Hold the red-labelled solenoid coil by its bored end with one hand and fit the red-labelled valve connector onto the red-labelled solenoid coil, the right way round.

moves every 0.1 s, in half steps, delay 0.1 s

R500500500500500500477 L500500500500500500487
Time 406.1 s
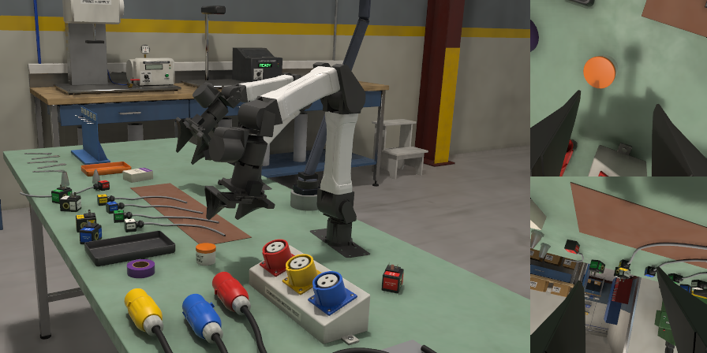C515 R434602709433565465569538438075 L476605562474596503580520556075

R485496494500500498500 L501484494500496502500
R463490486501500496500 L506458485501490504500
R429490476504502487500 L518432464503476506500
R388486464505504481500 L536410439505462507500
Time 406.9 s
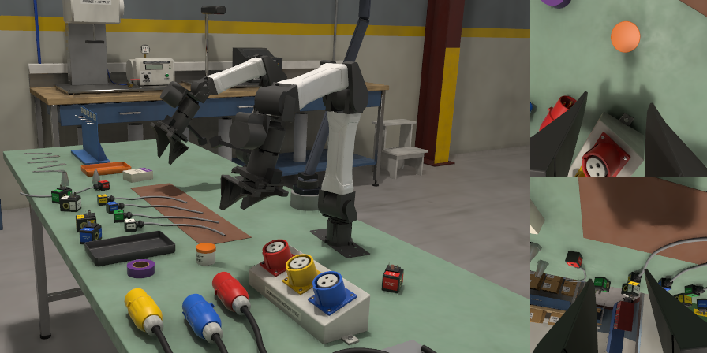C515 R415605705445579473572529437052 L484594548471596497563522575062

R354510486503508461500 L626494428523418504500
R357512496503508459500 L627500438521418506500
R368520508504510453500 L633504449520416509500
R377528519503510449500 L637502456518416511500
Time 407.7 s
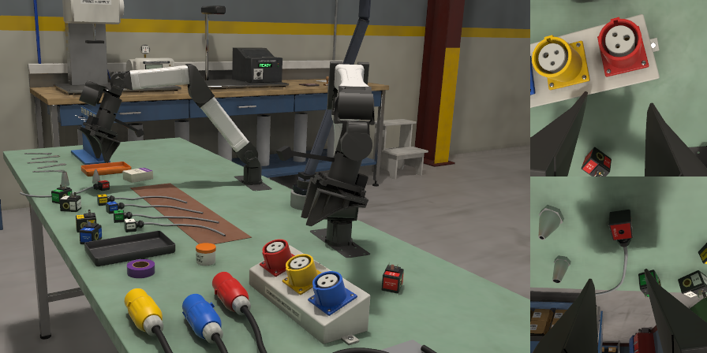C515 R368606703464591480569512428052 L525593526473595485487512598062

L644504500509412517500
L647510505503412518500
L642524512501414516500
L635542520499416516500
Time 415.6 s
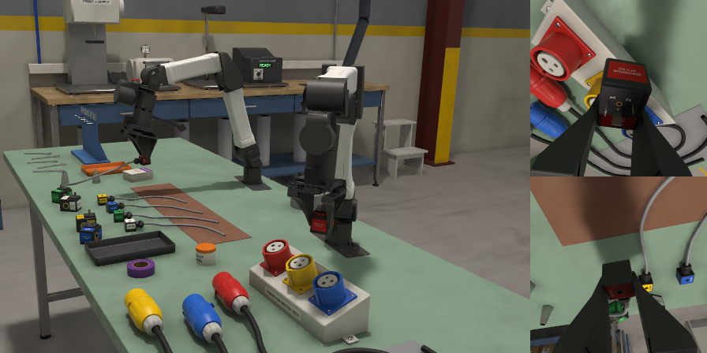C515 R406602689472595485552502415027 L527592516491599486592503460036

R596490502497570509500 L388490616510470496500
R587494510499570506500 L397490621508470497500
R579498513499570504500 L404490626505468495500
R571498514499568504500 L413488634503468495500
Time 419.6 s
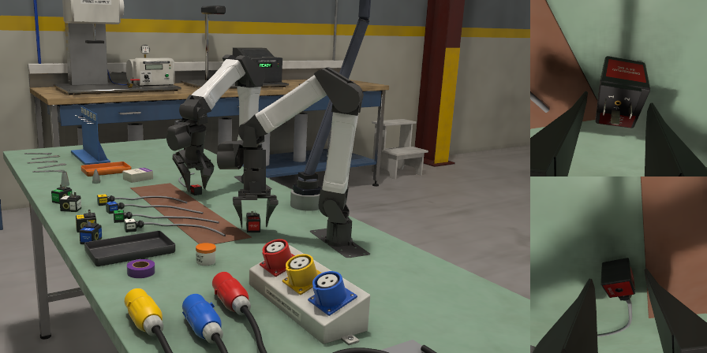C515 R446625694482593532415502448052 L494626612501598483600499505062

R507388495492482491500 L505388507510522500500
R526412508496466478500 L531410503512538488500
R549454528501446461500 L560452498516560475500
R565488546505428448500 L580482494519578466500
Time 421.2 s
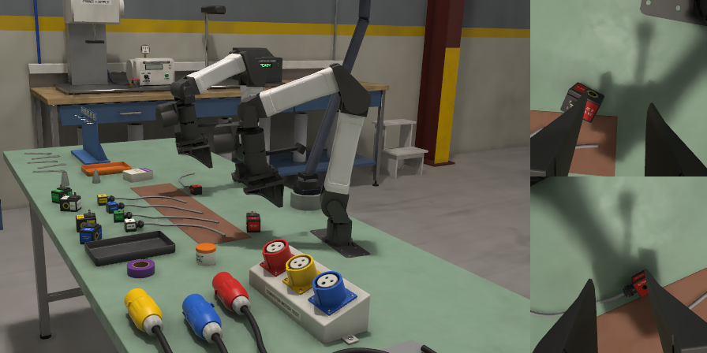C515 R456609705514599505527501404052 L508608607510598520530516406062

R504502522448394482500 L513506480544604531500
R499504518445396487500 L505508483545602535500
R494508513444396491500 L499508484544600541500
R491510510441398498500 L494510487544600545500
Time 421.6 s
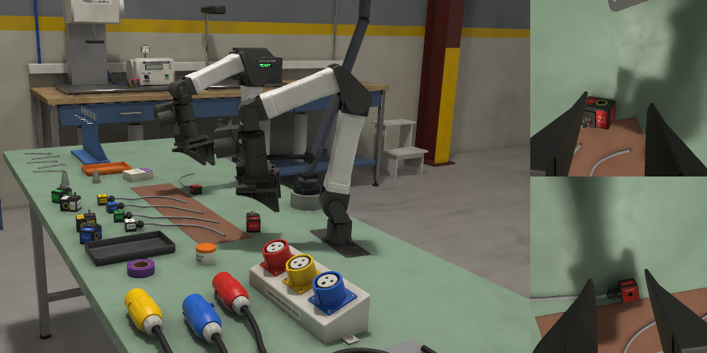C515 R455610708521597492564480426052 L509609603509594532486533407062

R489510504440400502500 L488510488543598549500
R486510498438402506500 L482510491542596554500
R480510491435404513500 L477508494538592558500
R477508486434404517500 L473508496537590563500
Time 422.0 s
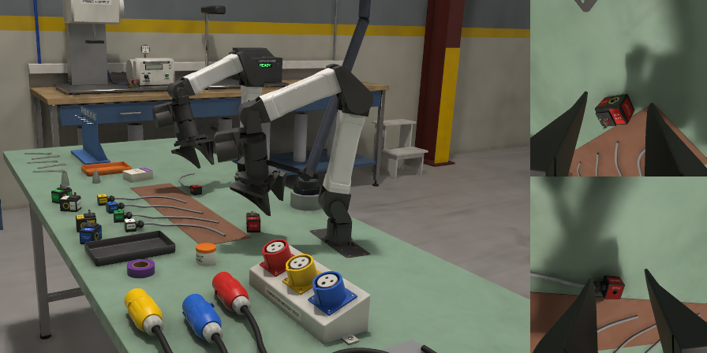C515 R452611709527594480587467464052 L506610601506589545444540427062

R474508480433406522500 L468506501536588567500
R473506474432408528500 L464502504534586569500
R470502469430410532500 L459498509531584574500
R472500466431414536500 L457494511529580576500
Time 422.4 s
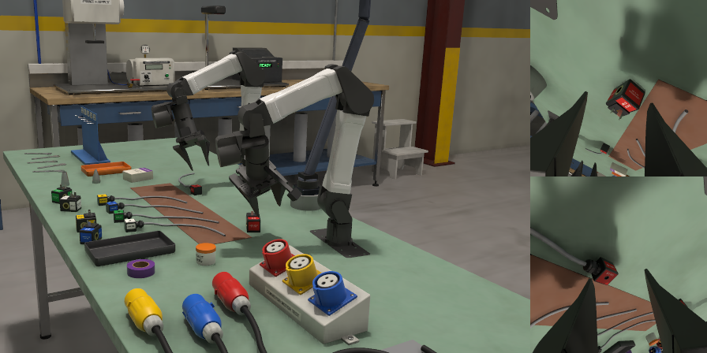C515 R448613708529589466596472508052 L502611599500583555414528458062

R474494466437424535500 L464492512526568567500
R478492467447436533500 L470492513520554555500
R487492474460452525500 L482492511515538540500
R497492480 L490494512
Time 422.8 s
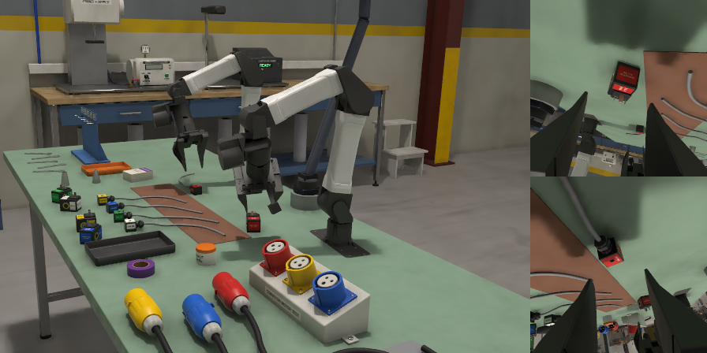C515 R443613705530584454590491543052 L496611599495577563401504487062

hold
L504498510
R507500495490496500500 L505502507507502503500
R505516495489500496500 L501514508511498502500
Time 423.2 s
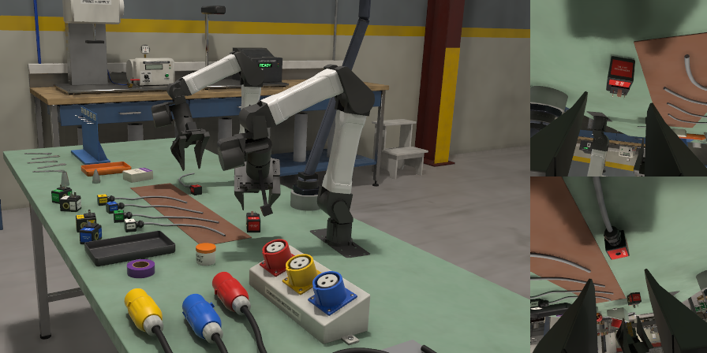C515 R442612703530582452585500552052 L495610600494576565400496495062

R501538494486504490500 L496532511518496501500
R502560487480504487500 L489548518529494503500
R501578480471500487500 L484562527538492506500
R505580469470494489500 L485564541539494505500
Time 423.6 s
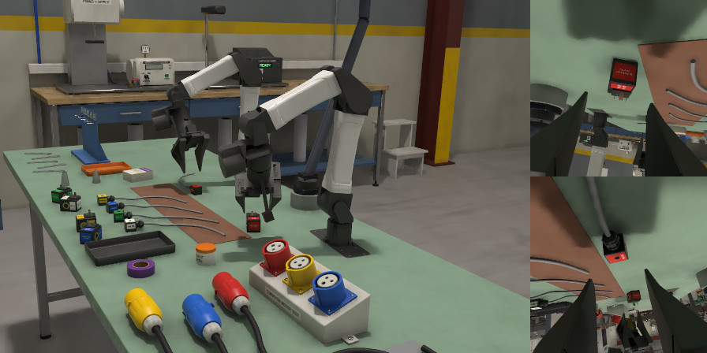C515 R443616703533579448586498551052 L495614601493571570400498493062

R509570458473488495500 L487558553536496508500
R512556453477488498500 L484546560528498509500
R514544453486490500500 L483538558520502509500
R515534459 L484530551
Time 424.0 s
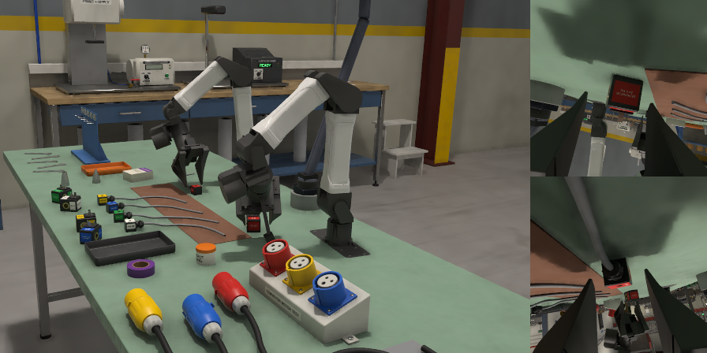C515 R445626700539573443584497554052 L496622606493562578400500491062

R512526465 L484522539
hold
L492510515
hold
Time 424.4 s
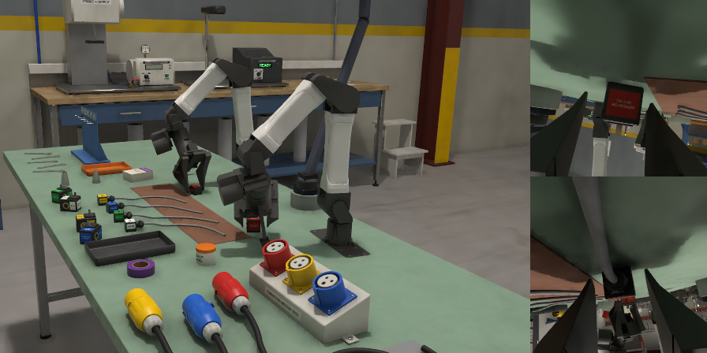C515 R446629696540572443582500557052 L494625612493558581400497493062

L500504510
R509508490497502494460 L502504510506500497460
R509508492497502494460 L504502510506500497460
R509508492497502494460 L504502511506500497460
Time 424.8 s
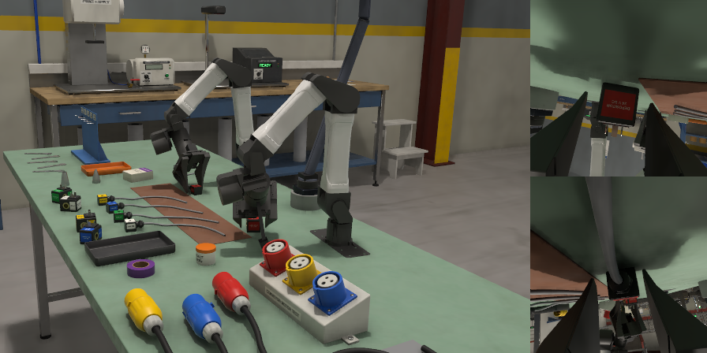C515 R446630696539572442582501557048 L493626612491558581400496492062

R511506492497502494472 L504502510506500497460
R509502492
R501480494502500498500
R494450491507498503500
R493414481515498506500
R490384465524500512500
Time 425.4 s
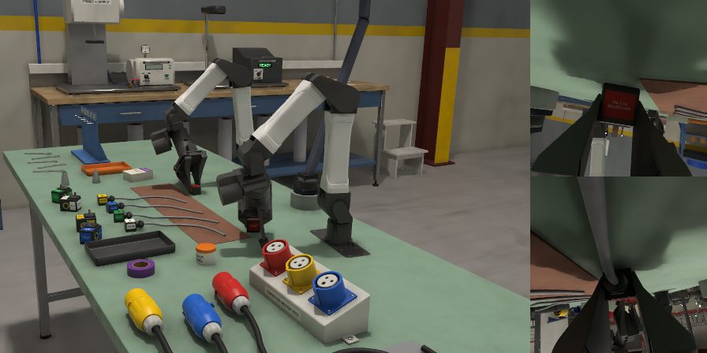C515 R446629695539572442582501557027 L493626612491558581400496492036

R488380441532506521500
R496396419537514524500
R511430399536526522500
R519462385532538523500
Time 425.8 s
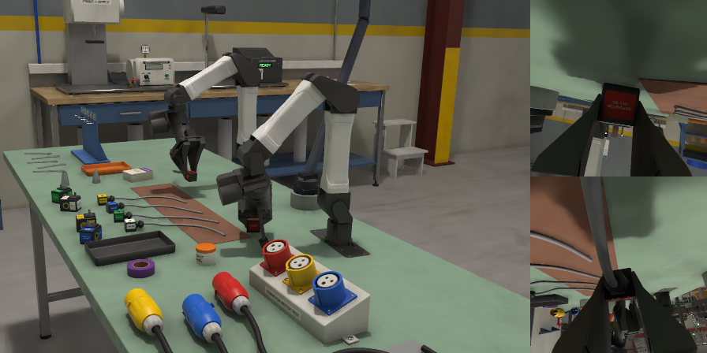C515 R443614686533579449580505560027 L493626612491558581400496492036

R529496383528546522500 L504502510
R536518380520552521500
R541520373507556519500
R548518368495558517500
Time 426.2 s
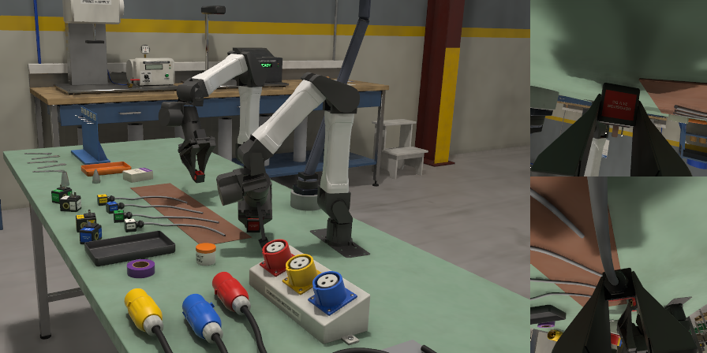C515 R451611670524588460584502555027 L493626612491558581400496492036

R559518370486556513500
R572514374477556508500
R583510378472552501500
R592506383467550496500
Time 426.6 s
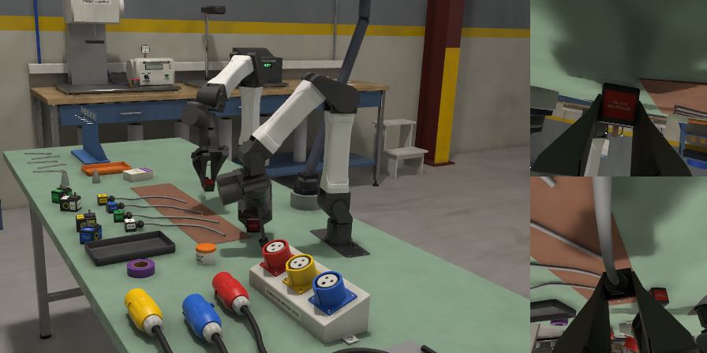C515 R461612653510588454591510539027 L493626612491558581400496492036

R601502387462548490500
R608496394461546484500
R612490406460542480500
R607486415461538476500
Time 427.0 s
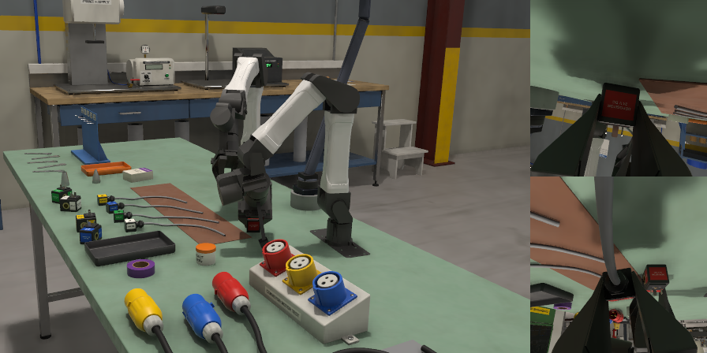C515 R477612638504581441596512523027 L493626612491558581400496492036

R588486432468532477500
R564490448474528480500
R537496465
hold
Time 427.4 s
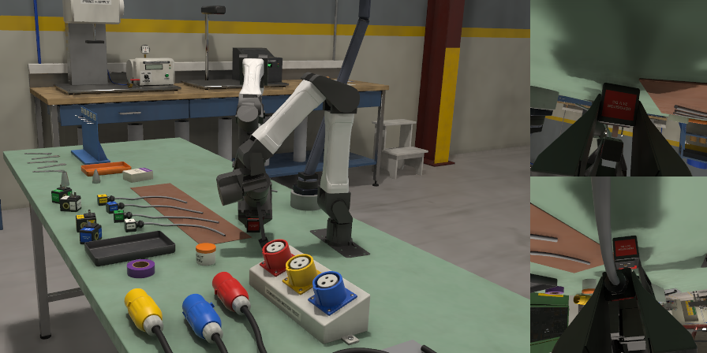C515 R492609629504570429599506511027 L493626612491558581400496492036

hold
hold
hold
R500504476496498501500
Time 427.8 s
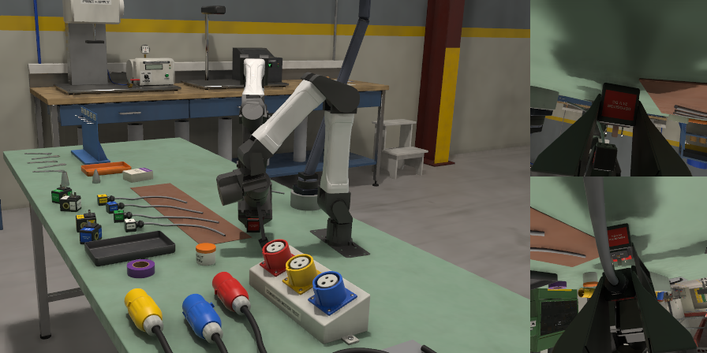C515 R494607626502567426600502505027 L493626612491558581400496492036

R500492455494492501500
R499490437492490499500
R501484423
R505484422489490498500
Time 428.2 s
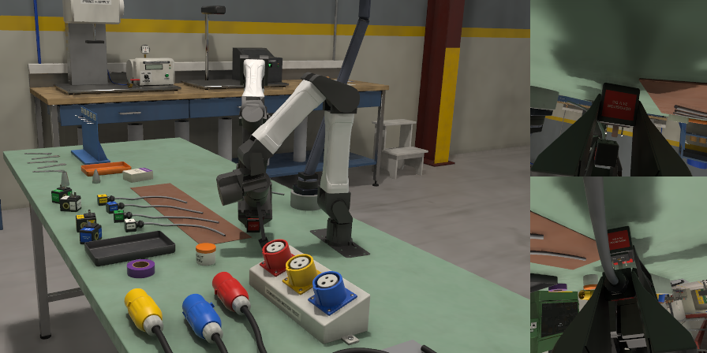C515 R493609625502568426600502505027 L493626612491558581400496492036

R503492433
R499500449
R498502464
R497498472
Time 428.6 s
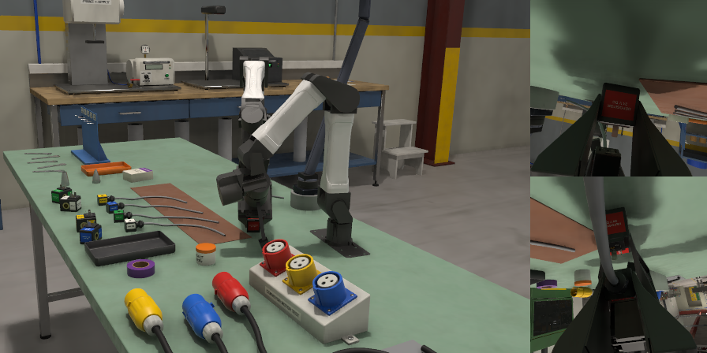C515 R494608616505566425600502508027 L493626612491558581400496492036

R498490474
hold
hold
R489494486491506497500
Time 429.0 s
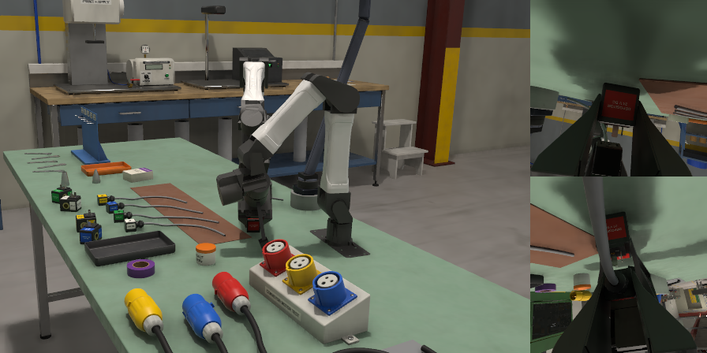C515 R494610616505567426600502509027 L493626612491558581400496492036

R482506499493512497500
R481530507500512498500
R485556517510512498500
R489554518514508500500
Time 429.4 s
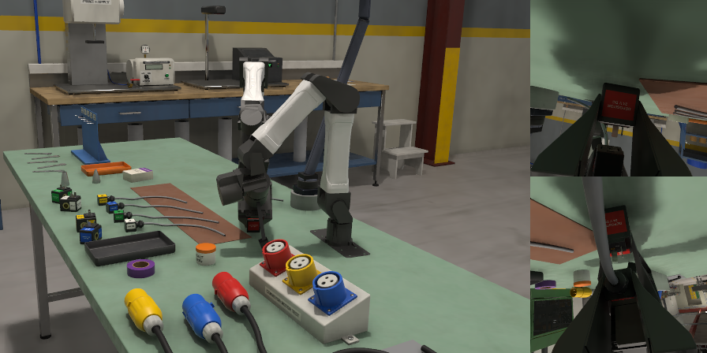C515 R494610615505565424600501507027 L493626612491558581400496492036

R493540507512506500500
R494530503512506500500
R494532503
hold
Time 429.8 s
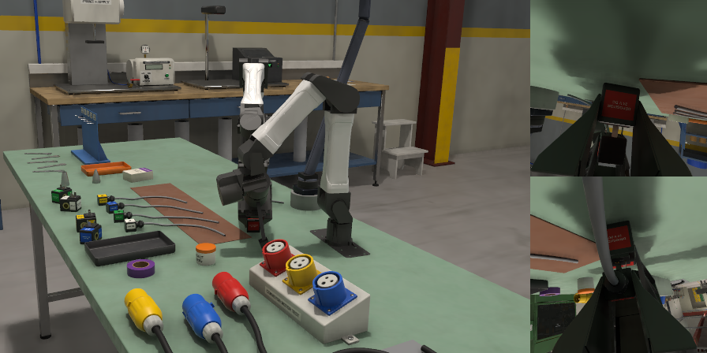C515 R493613617504567426600501506027 L493626612491558581400496492036

R495532505512504500500
R495530507
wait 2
R494560536527504502500
R495594566543504501500
R494626598559504502500
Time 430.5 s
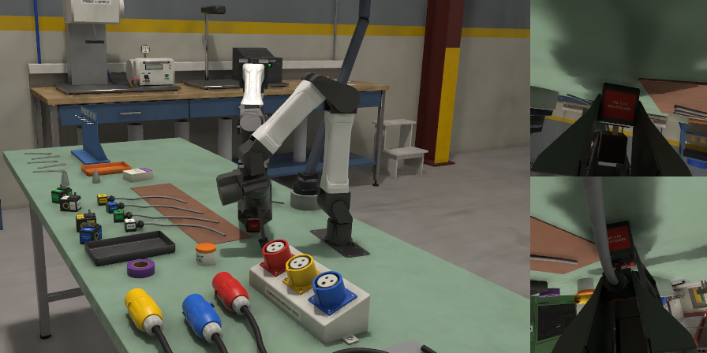C515 R494613616504567426600500506027 L493626612491558581400496492036

R492652631574502504500
R490674666590502503500
R490694703604502505500
R488710737618502504500
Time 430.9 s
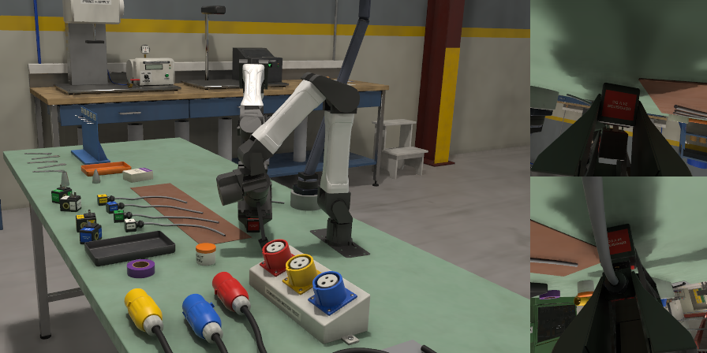C515 R494615616505569427600500507027 L493626612491558581400496492036

R488728774633502506500
R484740811647502507500
R483752850663502507500
R480750885676502509500
R480754917688502508500
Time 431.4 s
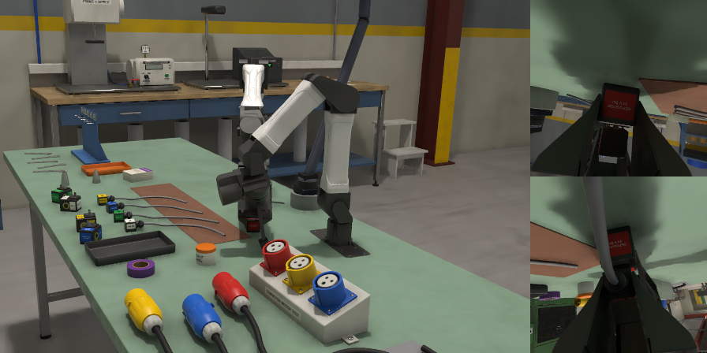C515 R495618618506571430600499507027 L493626612491558581400496492036

R477746924688502508500
R476744918
R477738889674504509500
R477728855660504509500
R478718820645504508500
R480708785631504508500
R482694753619504506500
R483678720605502507500
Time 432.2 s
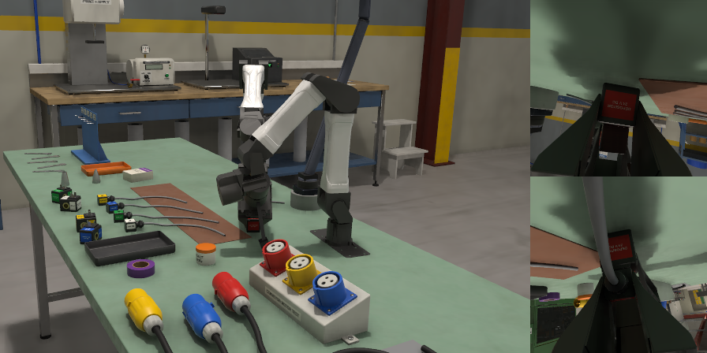C515 R494617617505569428600500507027 L493626612491558581400496492036

R486662689590502505500
R486648659578502505500
R489630628564502505500
R490606597549502504500
R492582570537502504500
R494558548525502504500
R496530523511500502500
R496500501498500502500
R496466478484500501500
R499438460472500501500
R501432457470500501500
hold
hold
R501466480484500501500 L503502506502500498500
R501492496498500500525 L500502502500500500526
R500498500500500500500
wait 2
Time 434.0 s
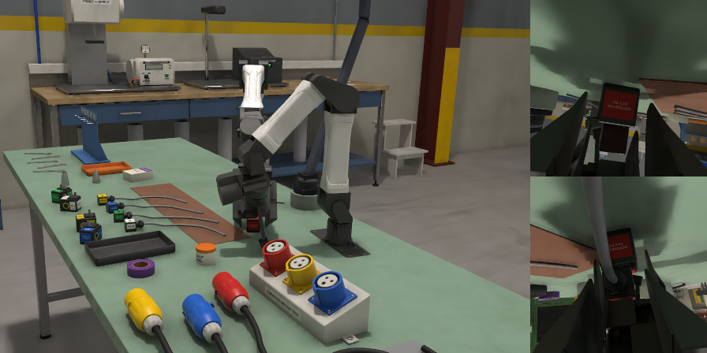C515 R494615615504567426600501507052 L493626612491558581400496492062

R498494502
R497472505498500502500
R491444510496500503500
R490412524499500504500
R488376537501500504500 L500498502
R487340545503500506500 L494484499499500504500
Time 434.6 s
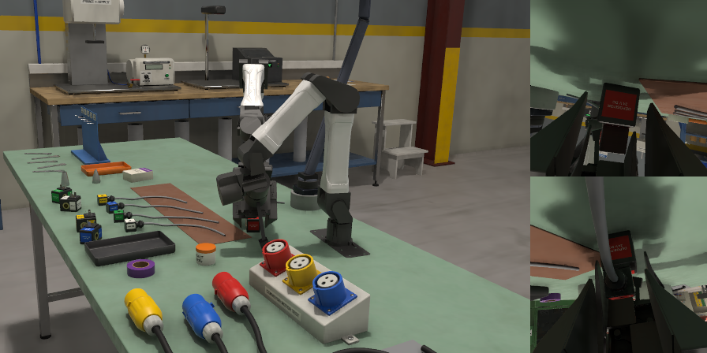C515 R493613618504569428600501506052 L493626612491558581400496492062

R481326554509504507500 L487464496497502509500
R460348566515514504500 L487430494
R435388580522524500503 L489396494
R396450595528536497500 L499378496496498499500
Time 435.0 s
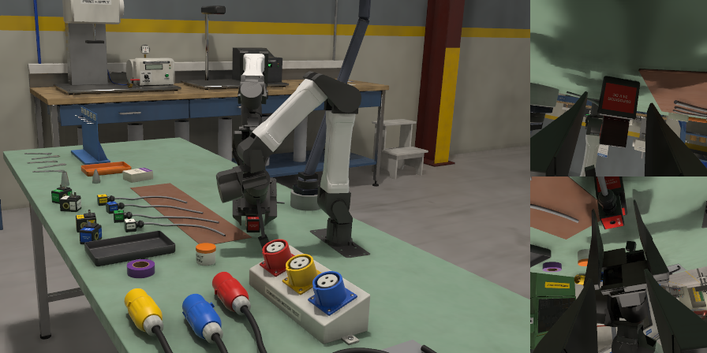C515 R492589620503567425600502506052 L492622611491558581400495492062

R362500607530548497500 L519382503493494483500
R344518608526554496500 L543414505491482457500
R339514605516556497503 L561450504487470433500
R346508607510556498500 L571480502482458416500
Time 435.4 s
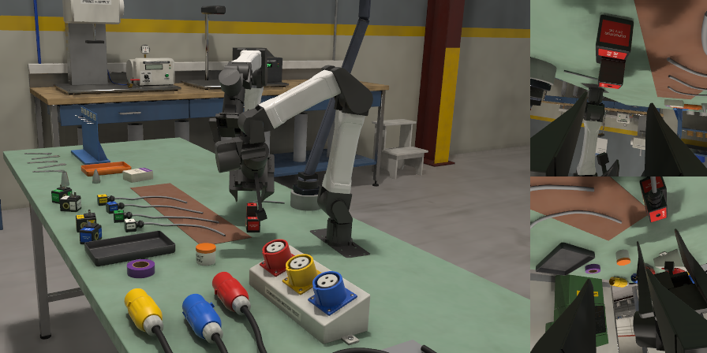C515 R473586631490574433599501486058 L491606611489560579401495489062

R354502610506554497500 L572494496474446407500
R363498613502554498500 L566496493468438408500
R370496620502554498503 L558492492464432411500
R381500626502554498500 L550488494461428415500
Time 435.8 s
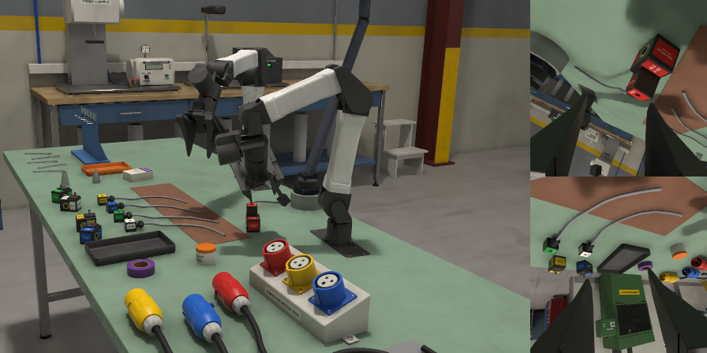C515 R451586645473575439592501461061 L500606612499569572410531470062

R393502632502554498500 L544486495458424420500
R404504638502554498500 L536482498457418424500
R416506636502552498500 L533482501455414428500
R438506614502542498500 L527480504452410433500
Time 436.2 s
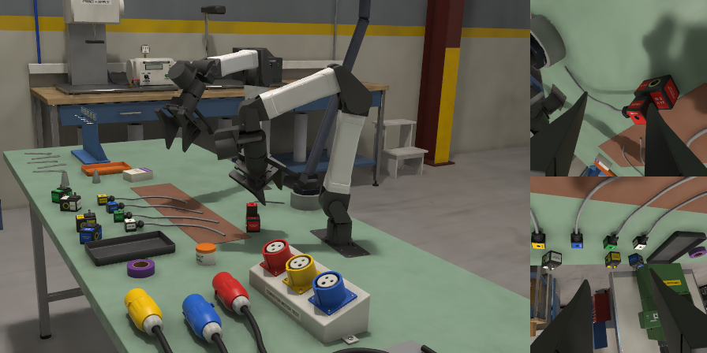C515 R433586662459575448579501438061 L505606612506579561438551440062

R463506583500532498503 L521480506451408437500
R486506551 L514478510450406444500
L506480511451402450500
L500482512450398456500
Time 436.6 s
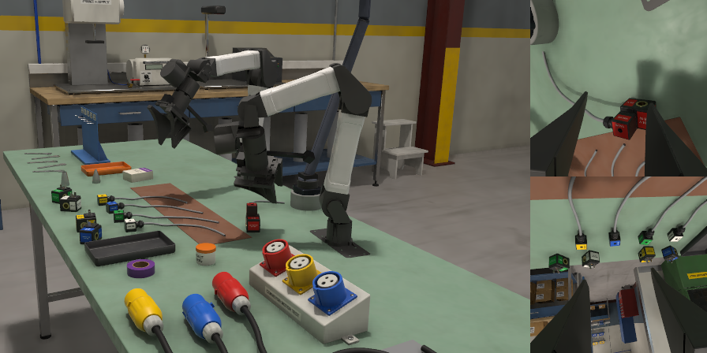C515 R426586673451574454569500427064 L509604614510587548480549415062

R505504515 L494484513449396460500
L486486515450394466500
L480488516451392472500
L474490513452390478500
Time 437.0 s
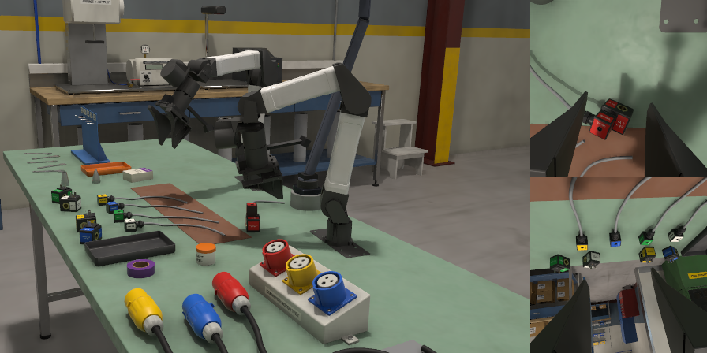C515 R426586673451575454568500427064 L509603616511594533525530408062

L467492512453388484500
L461494509454386490500
L456494505454386494500
L450496502455384500500
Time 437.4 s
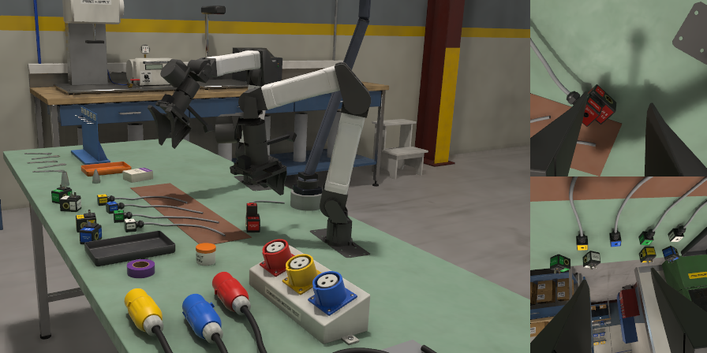C515 R426586673451574454568500427064 L506603618509598518565508425062

L445494499458384505500
L442492494460384513500
L439490490462386517500
L443488487469396520500
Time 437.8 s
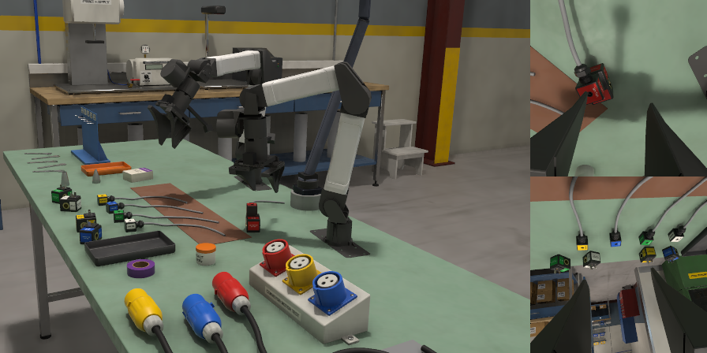C515 R426586673451575454568500427064 L501604619505600505590497457062

L451484484475410520500
L461484486483434517500
L474484488488456514500
hold
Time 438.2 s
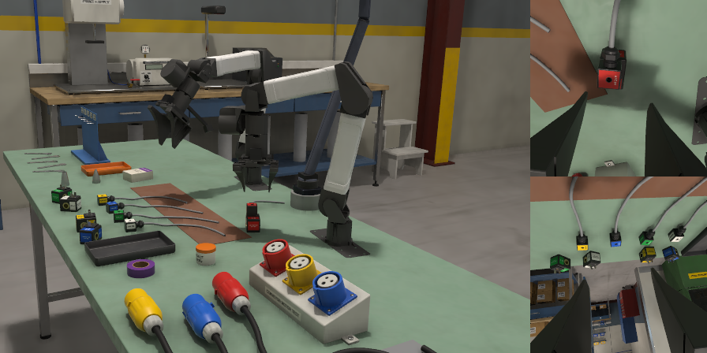C515 R426586673451575454568500427064 L495604618500600492600500499062

hold
L490512491494492503500
L492540487494496501500
L493568481492494499500
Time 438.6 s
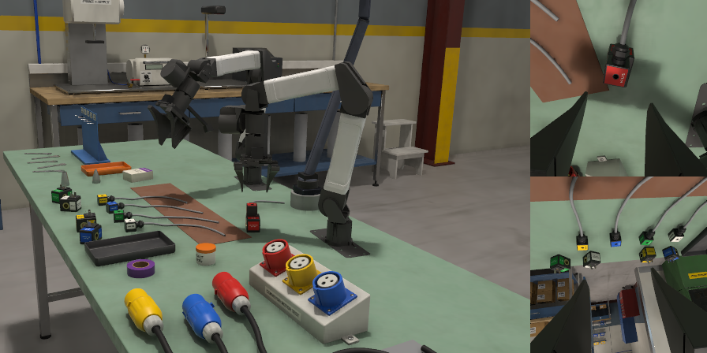C515 R426586673451575454568500427064 L494604617499600490600502506062

L494596477489492498500
L494604475489492498500
L485602474
L484590476493498505500
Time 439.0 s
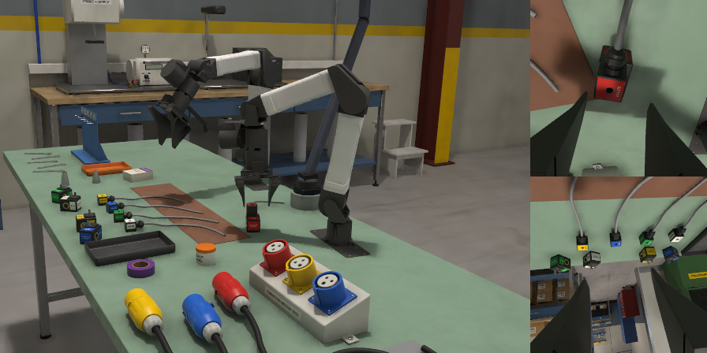C515 R426586673451575454568500427064 L495614615502599487600499507062

L484578480495504507500
L485560486497508507500
L486544490
L488530492
